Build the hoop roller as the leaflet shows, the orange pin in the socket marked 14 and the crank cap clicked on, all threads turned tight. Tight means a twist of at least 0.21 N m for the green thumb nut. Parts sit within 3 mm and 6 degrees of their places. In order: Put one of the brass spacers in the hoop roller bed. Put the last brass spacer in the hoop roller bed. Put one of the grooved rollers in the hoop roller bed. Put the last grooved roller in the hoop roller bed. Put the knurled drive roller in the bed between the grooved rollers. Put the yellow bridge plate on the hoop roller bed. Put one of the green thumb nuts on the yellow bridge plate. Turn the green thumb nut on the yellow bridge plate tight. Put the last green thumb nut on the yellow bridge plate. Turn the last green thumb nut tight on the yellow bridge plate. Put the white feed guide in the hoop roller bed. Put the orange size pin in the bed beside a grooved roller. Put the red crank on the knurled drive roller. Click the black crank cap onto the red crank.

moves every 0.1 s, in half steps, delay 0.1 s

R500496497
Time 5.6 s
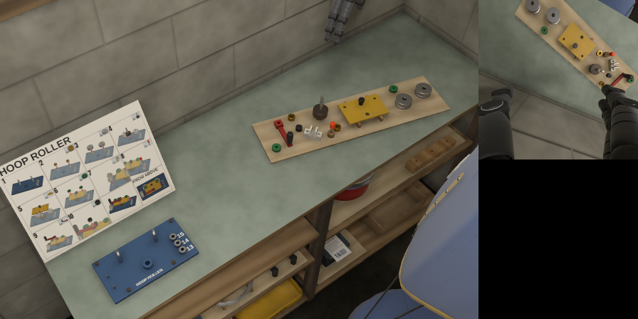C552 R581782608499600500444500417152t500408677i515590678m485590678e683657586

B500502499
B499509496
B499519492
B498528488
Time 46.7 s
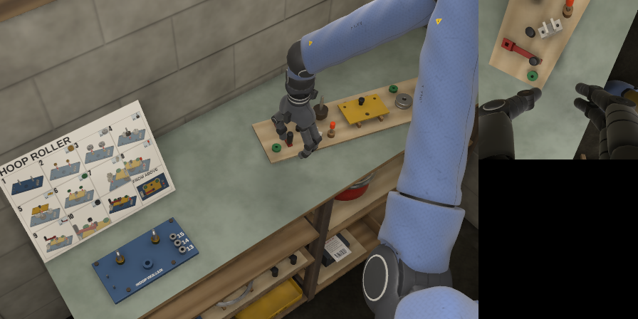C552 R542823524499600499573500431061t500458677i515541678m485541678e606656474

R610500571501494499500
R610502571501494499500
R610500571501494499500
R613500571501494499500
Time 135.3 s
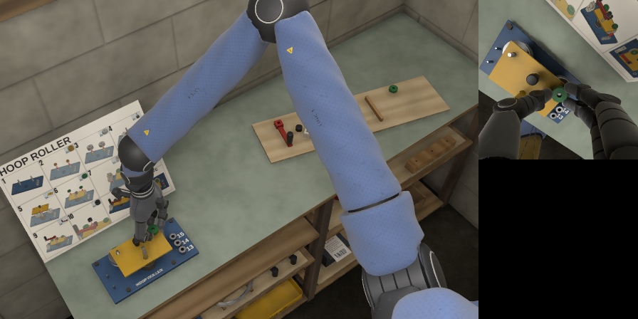C552 R438831454499600499540501592019t500478676i515520678m485520677e520673477

R501498499501604499500
R501498499501604499500
R501498499500604500500
R503498500500604500500
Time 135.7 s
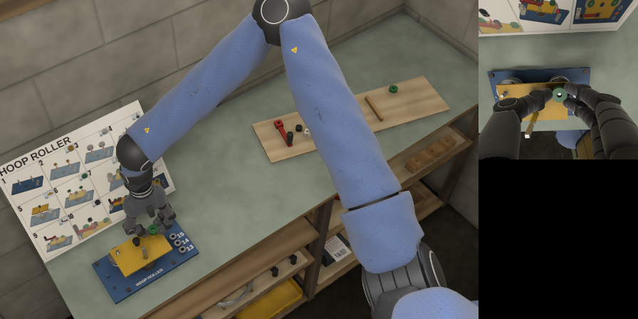C552 R438831454500600500591500540019t500479676i515520678m485520677e522679482

R503498500500604500500
R503498500500604500500
R504498499500602500500
R504498499500602500500
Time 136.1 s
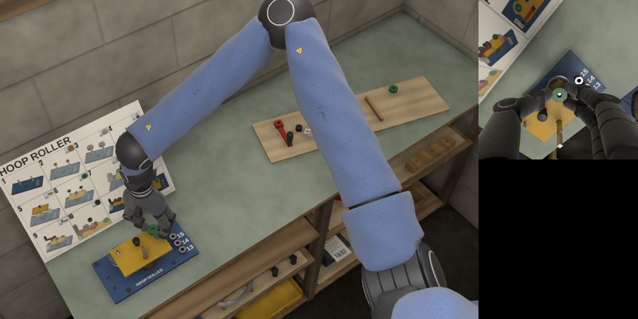C552 R437831454499600499594500466019t500478676i515520678m485520677e525686487

R504498499500604500500
R503498497500602500500
R503498497501600499500
R503498497501600499500
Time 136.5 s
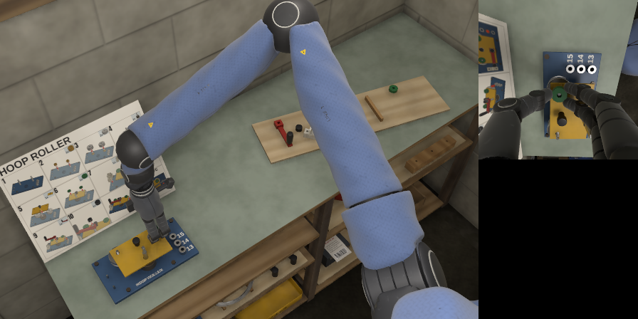C552 R438831455499600499547500412019t500478676i515519678m485520677e527692491

R504498496500600500500e506534517
R504498496500600500500
R504498496500600500500
R504498496500598500500
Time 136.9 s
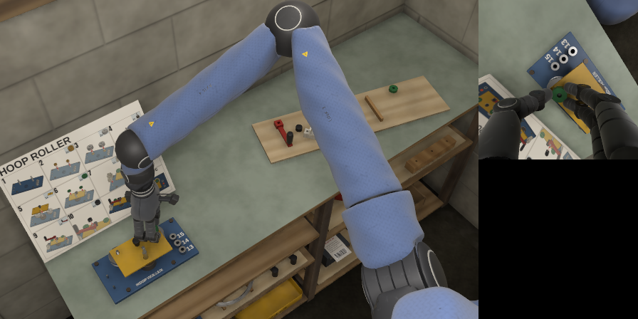C552 R438831455500600500477500403019t500478676i515519678m485520677e529697493

R503498494500598500500
R503498494500598500500
R503498494500600500500
R503498494500598500500e501528510
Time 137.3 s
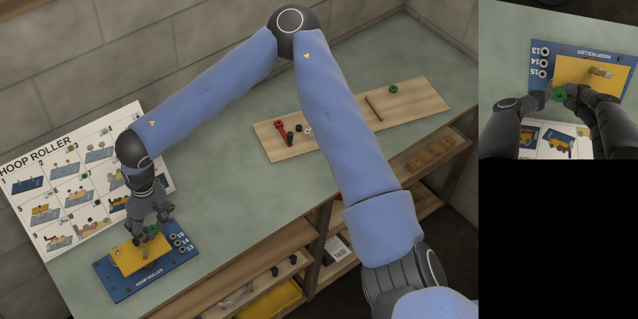C552 R438831455500600500418499442019t500478676i515519678m485520677e530701495

R501498496500600500500
R501498496500600500500
R500498494500598500500
R500498494500592500500
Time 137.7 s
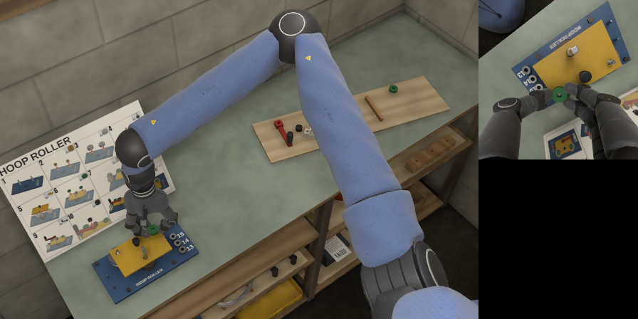C552 R439831454499600500401499511019t500479676i515520678m485520677e531705497

R501498496500584500500
R501498496500554500500
hold
hold
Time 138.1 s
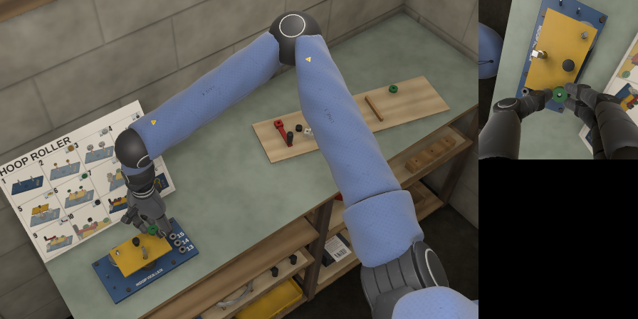C552 R438831454499600499422500562019t500479676i515520678m485520677e531707497

hold
R500498497501496501500t500506498i500496499m500496499
R500496497501490501500t500501500i500499500m500499500e499508501
R501496499500466500500t500499500i500501500m500501500
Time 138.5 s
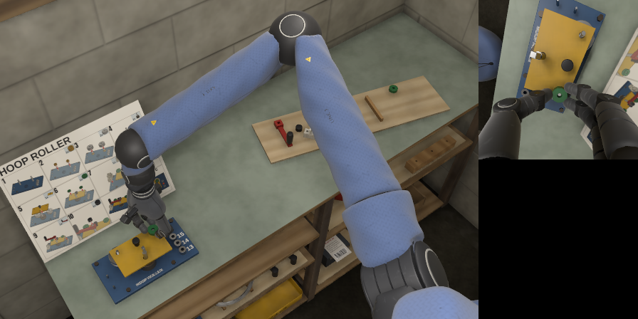C552 R438831454499600500422499562019t500478676i515520678m485521677e531707497

R501496499500440500500t500497500i500502500m500503500
R501494499500420500500t500497500i500503500m500504500
R501490499500406500500
R501492501500402500500
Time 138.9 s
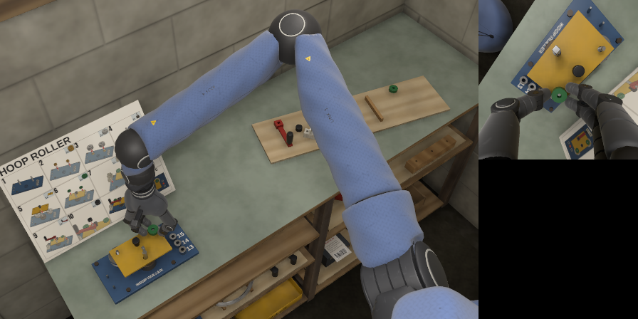C552 R438831454499600500402499521026t500475677i515523678m485524678e531706497

R501494501500402500500t500499500i500502500
R501496501500402500500t500498500
R500496500500402500500
R501498499501402501500i500501500
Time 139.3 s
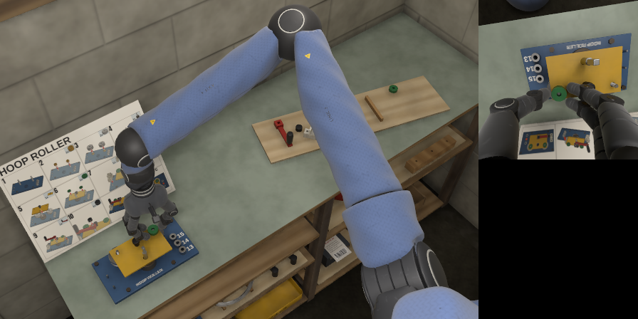C552 R438830455499600499412499452029t500473677i515525678m485525678e530701495

R501496499501402501500m500501500
R501496499500402500500
R500496500501402499500
R499496499500400500500
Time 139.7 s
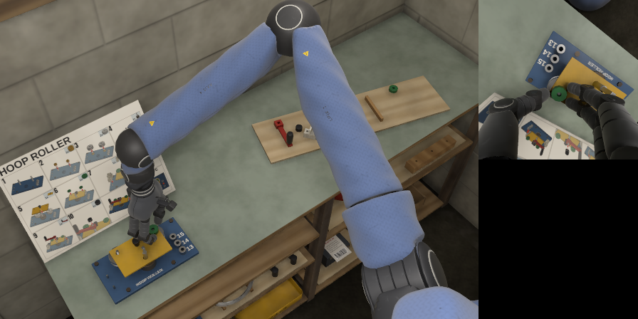C552 R438830455499600500465500406030t500473677i515526678m485525678e529696493

R500496500500398500500
R501496499500398500500
R501496499500398500500
R500496497500398500500
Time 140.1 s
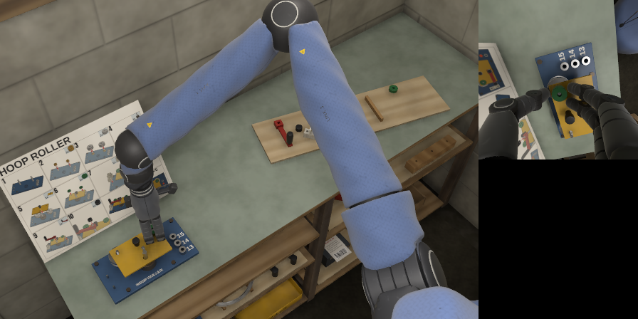C552 R438830455500600500537500407030t500473677i515526678m485526678e527690489

R500496497500396500500
R501496496500396500500
R501496496499398501500
R503496497499398501500
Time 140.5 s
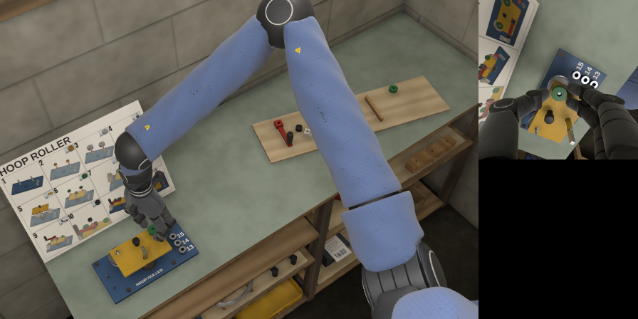C552 R438830454500600500591500458030t500473677i515526678m485526678e524684485

R503496497500398500500e489482483
R501496496501396501500
R501496496501396501500
R503496497500398500500
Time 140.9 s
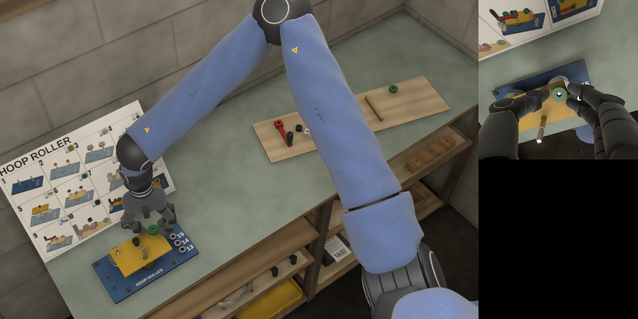C552 R438830454499600500595501531030t500473677i515526678m485526678e522678481

R503496497500398500500
R503496497500398500500
R504496499500398500500
R504498499500398500500
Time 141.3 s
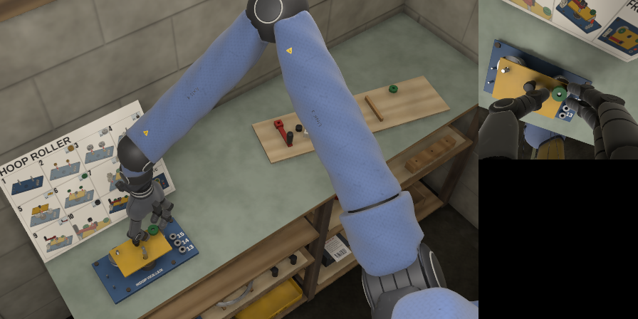C552 R438830454499600500550500587030t500473677i515526678m485526678e519671475

R504500499500398500500
R504500499500404500500
R501500499500418500500
R501498499500450500500
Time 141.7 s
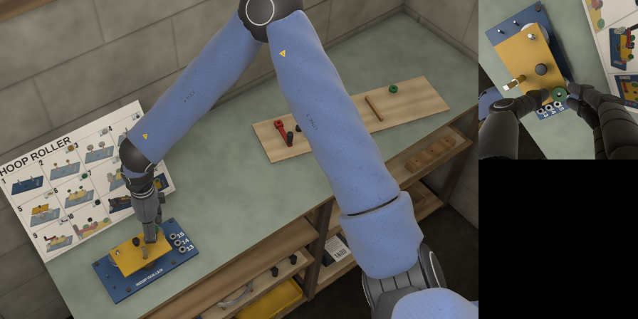C552 R438831454499600500481500598030t500473677i515526678m485526678e516665468

hold
hold
hold
Rt500505500i500495500m500496500
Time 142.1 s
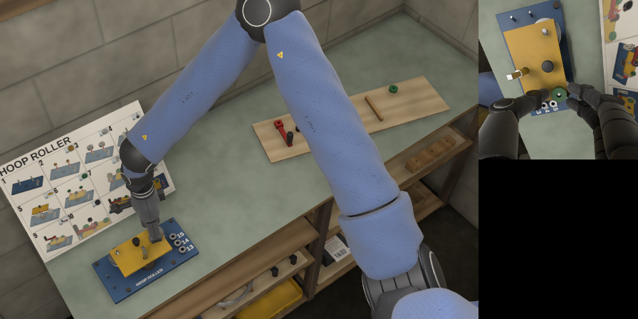C552 R438831454499600500467500594030t500473677i515526678m485526678e514664466

R501498499500500500500
Rt500505500i500495500m500496500
Rt500500499i500495500m500496500
Rt500499500i500495500m500496501
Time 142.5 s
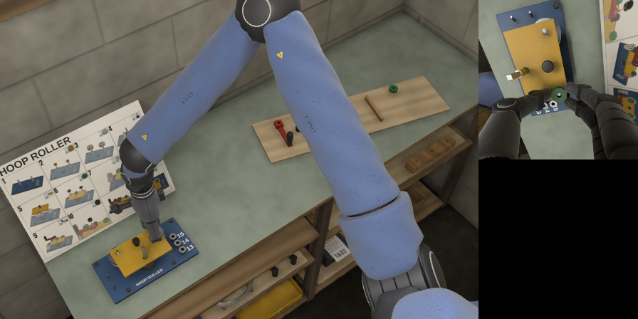C552 R438831454499600500467500594022t500476677i515520678m485522678e514664466

Rt500501500i500499500m500501500
Rt500506499i500497499m500499499
R503496497t500511497i500494498m500495498
Rt500513495i500491496m500492497
hold
R501496499500514500500t500512496i500490497m500492498
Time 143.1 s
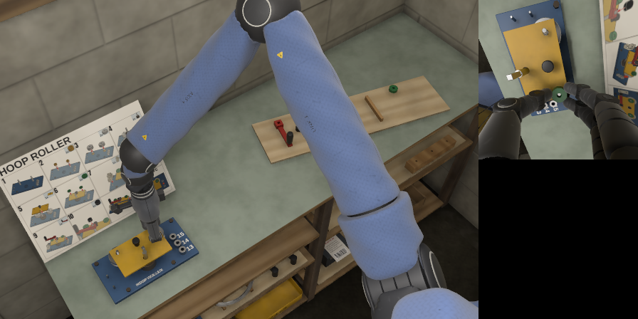C552 R438831454499600500467500594019t500478676i515519678m485520677e514664466

R501496499500542500500m500492498
R501496499500570500500
R501498499500590500500
R501498499500600500500
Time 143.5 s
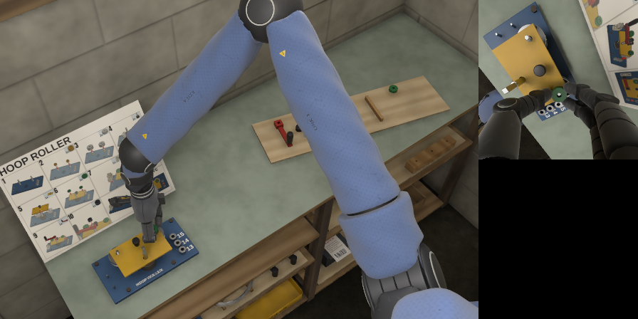C552 R438831454500600500502500600019t500478677i515519678m485520678e516666469

R501498499500604500500
R501498499500602500500
R501498499500602500500
R501498499500604500500
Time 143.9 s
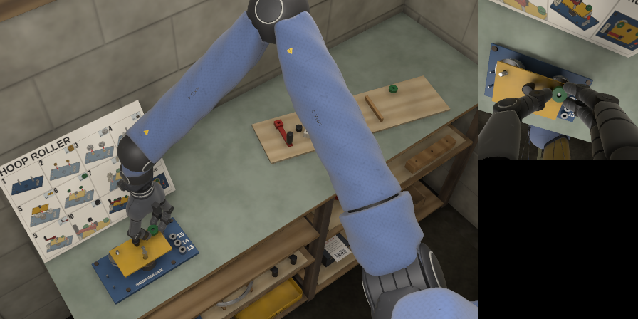C552 R438831454500600499569501572019t500478677i515518678m485519678e520673476

R501498499500604500500
R501498499500604500500
R501498499501602499500
R501498499501602499500
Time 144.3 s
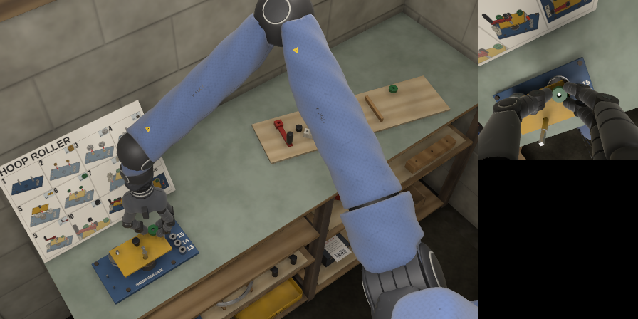C552 R438831454499600499600501505019t500478677i515519678m485519678e523680482

R501498499501604501500
R503498500501604501500
R503498500500604500500
R504498499500604500500
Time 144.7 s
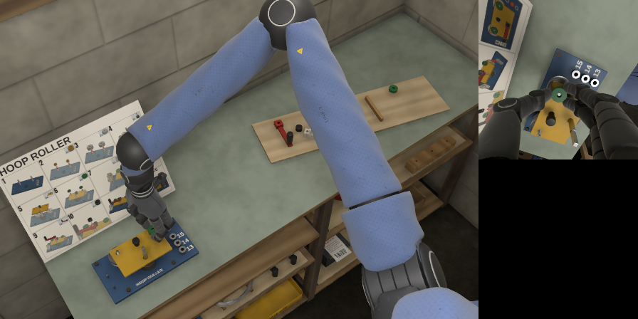C552 R438831455499600500577501436019t500478677i515518678m485520678e525686487

R504498499500604500500
R504498499500602500500
R503498497500600500500
R503498497500602500500
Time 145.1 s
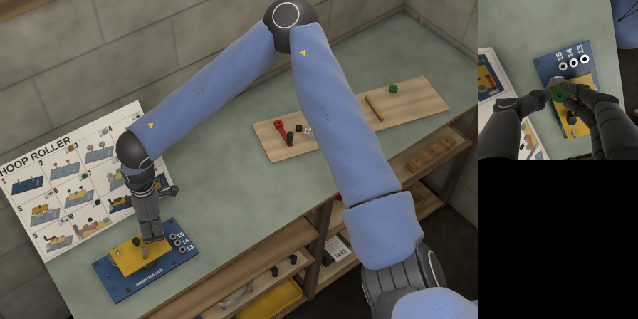C552 R438831455499600500513500401019t500478677i515518678m485520678e527692490

R503498497500598500500
R503498497500598500500
R504498496500598500500
R503500497501600499500
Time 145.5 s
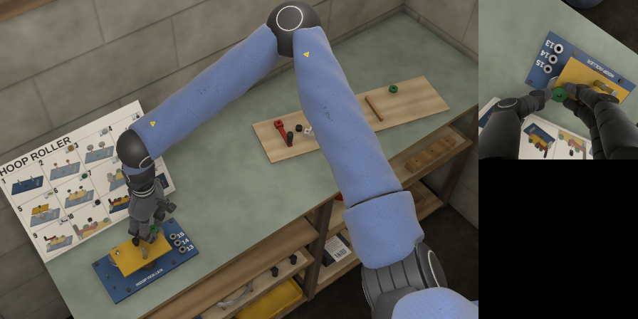C552 R438831455499600499444499417018t500478677i515519678m485520678e529697493

R504498496501598499500
R503498494500600500500
R501498496500600500500
R501498496500600500500e497528508
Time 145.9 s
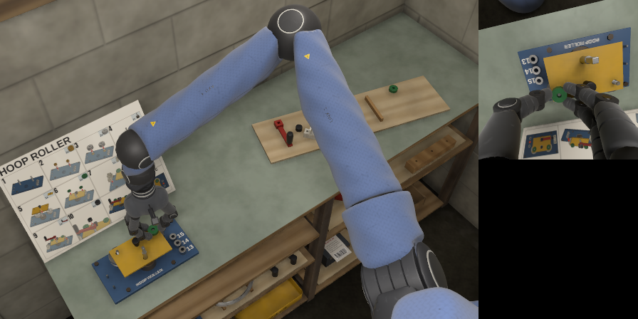C552 R439831454499600500403499474018t500478677i515518678m485520678e530701495

R501498496500598500500
R501498496500596500500
R501498496500592500500
R501498496500570500500
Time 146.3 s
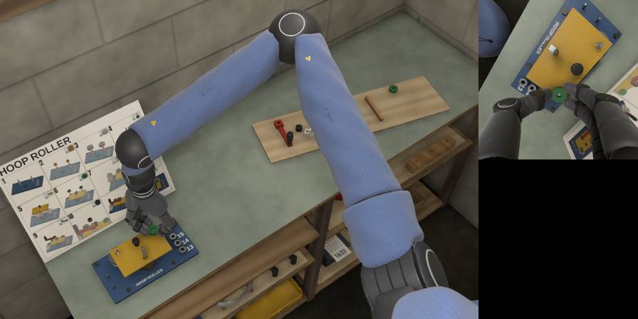C552 R438831454499600500410499543018t500478677i515519679m485520678e530705497

R501498496500538500500
hold
hold
R503498497500496500500t500509497i500492497m500494498
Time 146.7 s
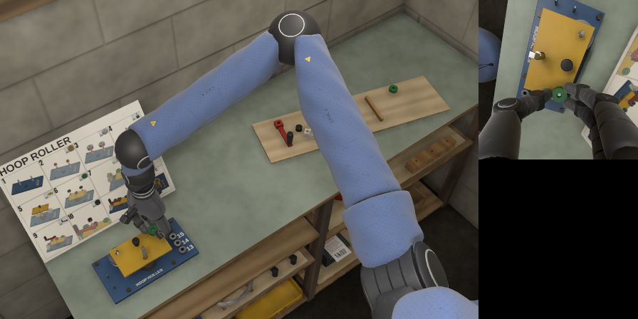C552 R438831454499600500423499564018t500478677i515519679m485520678e530706497

R501498499500488500500t500504499i500497499m500498499
R501496499500464500500t500499500i500501500m500501500
R501494499500438500500t500498500i500502500m500502500
R501494499500416500500t500497500i500503500m500503500e497494497
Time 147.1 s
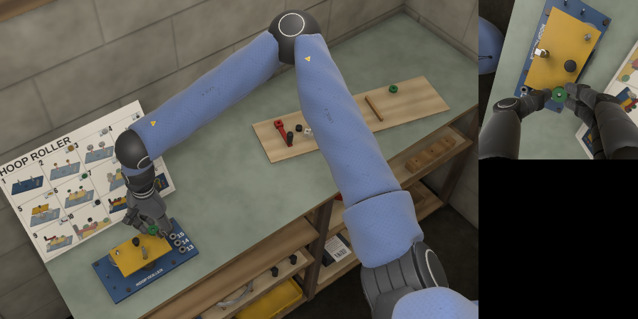C552 R438831454499600500410499544022t500476677i515521679m485521678e530705496

R503492500500406500500t500496500i500503500m500504500e493480490
R503494500500400500500t500496500i500505500m500504500e494472489
R500492500500400500500t500498499m500502500
R501496501500400500500m500501500
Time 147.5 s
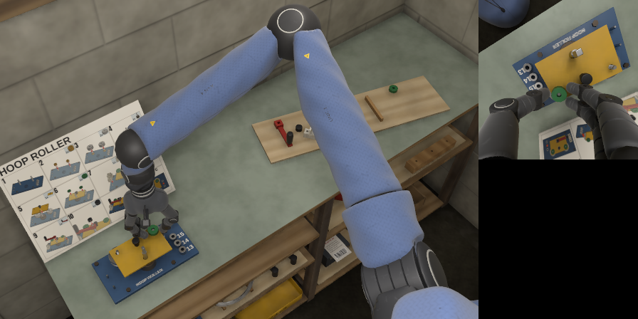C552 R438831454499600500401499484030t500472677i515524679m485525678e530701495

R501496501500398500500t500501500i500502500
R501498499500398500500
R500496497500398500500
R501496499500400500500
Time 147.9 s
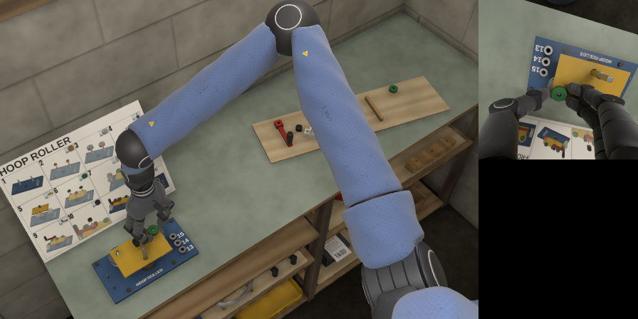C552 R438831455500600499437499423030t500473677i515526679m485526678e528696492

R500496500501398501500
R500498500501400501500e487486487
R499496499500398500500
R501496499500398500500
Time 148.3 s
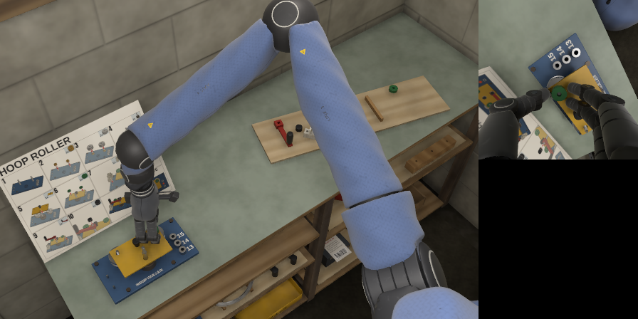C552 R438831455499600500505500400030t500473677i515526679m485525678e527690490

R500496497500400500500
R501496496500400500500
R500496497500398500500
R501496499501398501500
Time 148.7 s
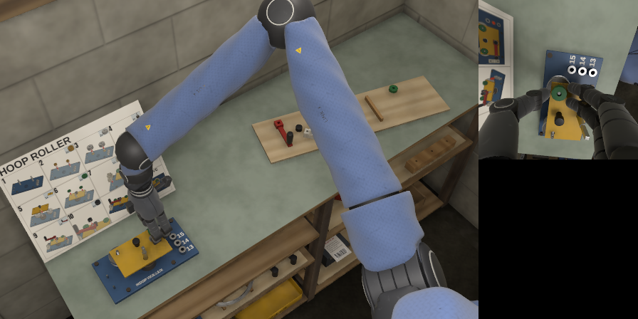C552 R438831454500600500570500429030t500473677i515526679m485525678e524685486

R500496497500400500500
R501496496500400500500
R503496497500398500500
R503496497499396501500
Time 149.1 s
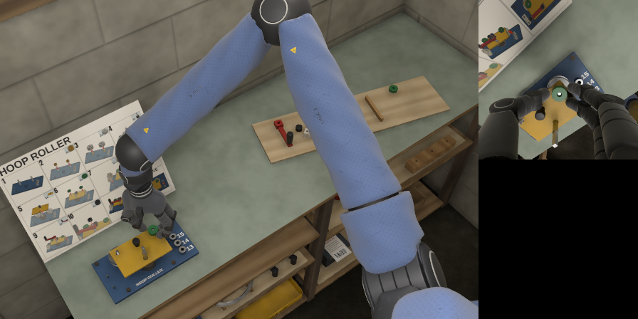C552 R438831454500600500600500494030t500473677i515526679m485525678e521678480

R503496497500394500500
R503496497500394500500
R504496496500396500500
R503496497500396500500
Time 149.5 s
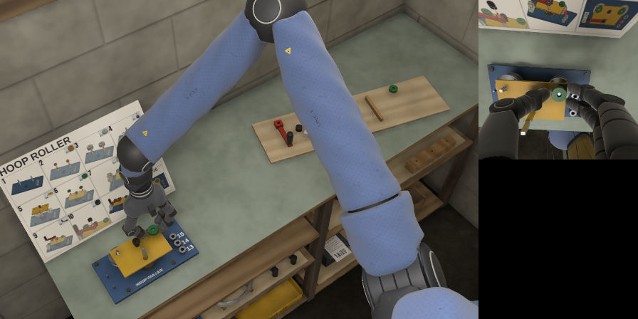C552 R438831454500600500576500565030t500473677i515526679m485525678e518671474

R503496497500394500500
R504498499500394500500
R504498499499394501500
R504500499500400500500e496506501
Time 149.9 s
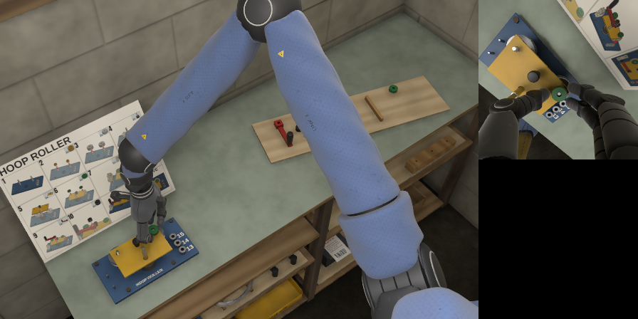C552 R438831454500600500511500599030t500473677i515526679m485525678e515665467

R503500500500408500500e506524523
R503502500500436500500
R501498499500470500500
R501496496500492500500
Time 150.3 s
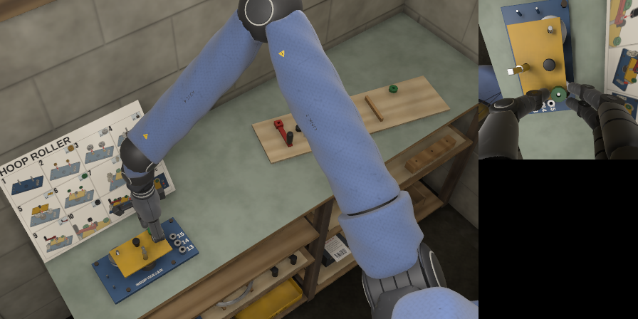C552 R438832454499600500456500590030t500473677i515526679m485525678e515665468

hold
Rt500501500i500498499
Rt500505500i500494499m500496500
Rt500505500
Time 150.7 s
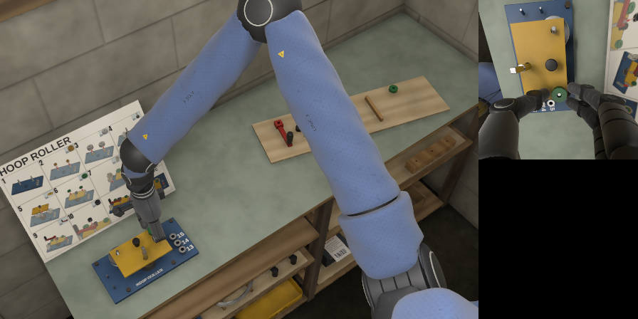C552 R438832454499600500455500589029t500474677i515525678m485525678e515665468

R501496499t500505500m500495500
Rt500500499i500496500m500495500
Rm500495500
Rt500506498i500498499m500497499
Rt500517495i500492497m500491497
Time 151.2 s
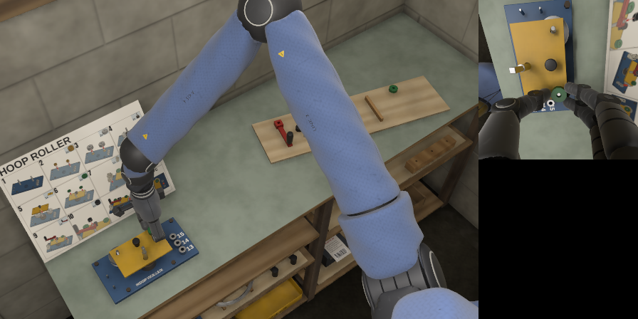C552 R438832454499600500455500589022t500476676i515520678m485520678e515665468

Rt500525490i500485494m500485493
R501496499500518500500t500526489i500483493m500482493
R501496499500546500500i500482493m500482493
R499496499500572500500
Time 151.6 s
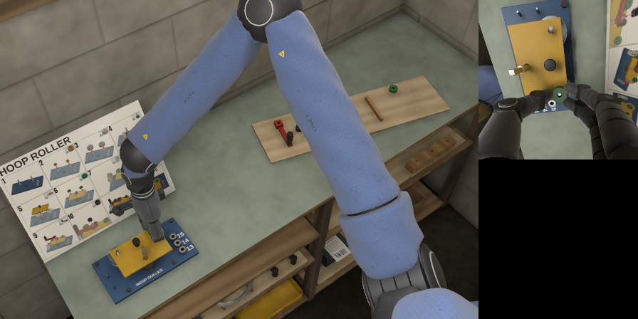C552 R438832454499600500463500593017t500479676i515519677m485519678e515665468

R499496499500592500500
R500496500500602500500
R500496500501604501500
R500496500501606501500
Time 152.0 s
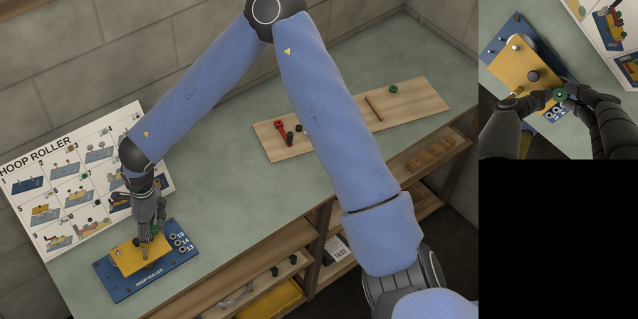C552 R438832454499600499527501596017t500479676i515519677m485519678e518671474

R500496500500604500500
R500498500500602500500
R501496501500600500500
R501496501500602500500
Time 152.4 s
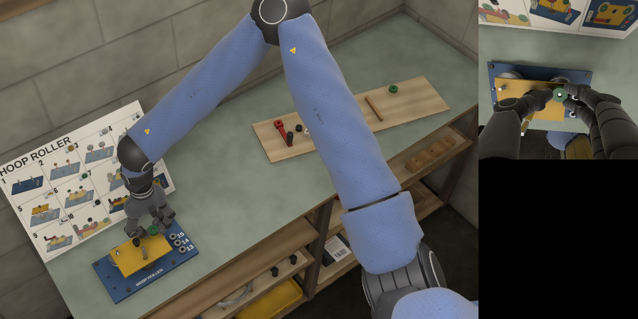C552 R438832454499600500585501552017t500479676i515519677m485519678e521677480

R503498500500600500500
R503498500500604500500
R503496500500602500500
R503496500501602499500
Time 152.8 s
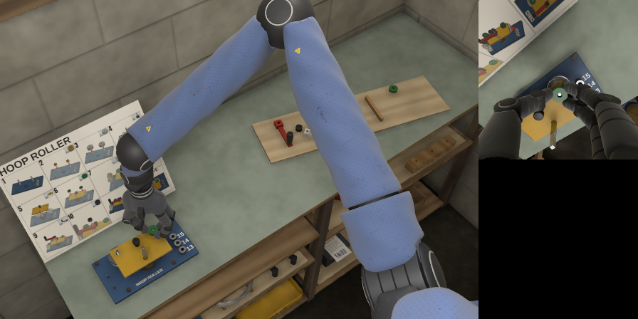C552 R437832454499600499598501481017t500479676i515519677m485519678e524684485

R504498499501600499500
R504498499500600500500
R506496500500602500500e513540524
R506496497500600500500
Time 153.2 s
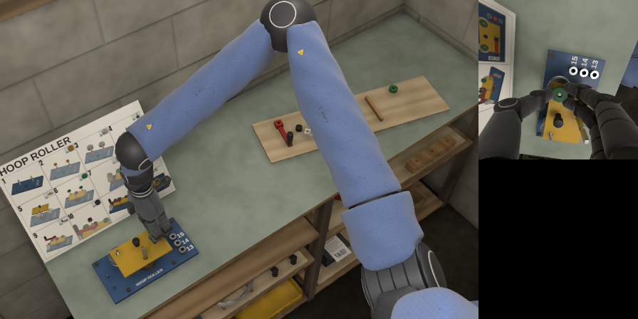C552 R438832455499600500560500420017t500479676i515519677m485519678e526690489

R506498497500602500500
R506496497500602500500
R504496496500602500500
R504498496500600500500
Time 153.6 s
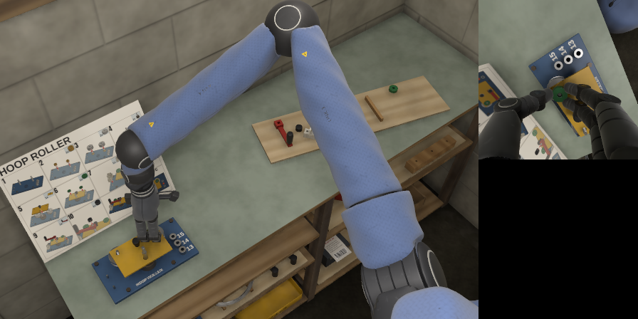C552 R438832455499600500491500400017t500479676i515519677m485519678e528696493

R504496493500600500500e504536516
R503498494500602500500e503544517
R503498494499602499500
R503496494500602500500
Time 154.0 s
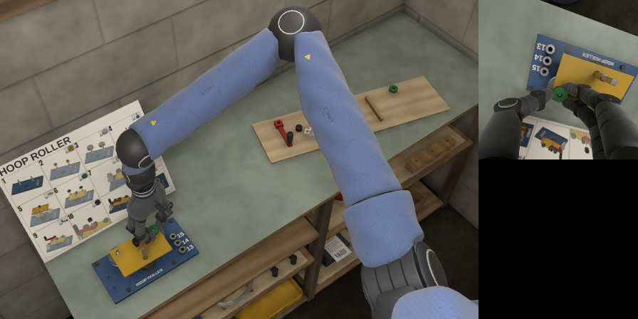C552 R438832455499600500427499432017t500479676i515519677m485518677e530703496

R501496493500602500500
R501498493500602500500
R500498497500604500500i500485494m500480492e496520504
R499498499500604500500
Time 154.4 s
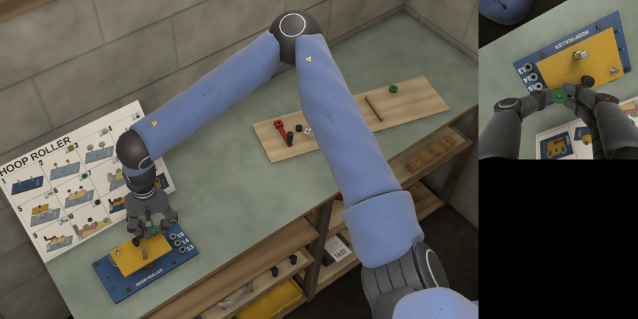C552 R439832453499600500400499506016t500480676i515514676m485522678e531707497

R499498501500598500500i500490496m500477491
R501498504500586500500i500494497m500475490
R503498506500556500500e501516504
R504498504500524500500
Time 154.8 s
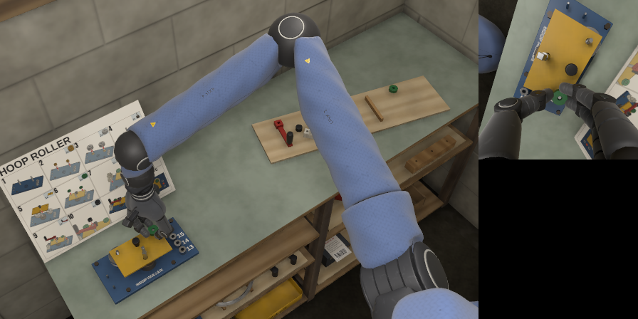C552 R438832453499600500419499558013t500481676i515510675m485523678e530708498

Ri500498499m500474490
R506496506501502499500
hold
Ri500493496m500478492
